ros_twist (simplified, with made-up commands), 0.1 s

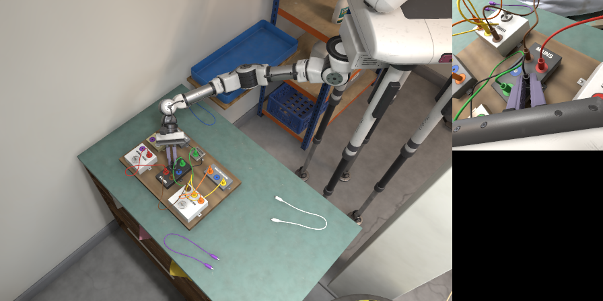R 890 222 66, -4 78 -62, 100 6 1, 10. Base. Camera 741 1018 1385, -5 -54 -84, -100 5 2

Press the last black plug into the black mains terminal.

twist: {linear: {x: 0.000, y: 0.000, z: 0.000}, angular: {x: 0.00, y: 0.00, z: 0.00}}
gripper: {position: 0.021}
cmd_vel: {linear: {x: 0.000, y: 0.000}, angular: {z: 0.00}}
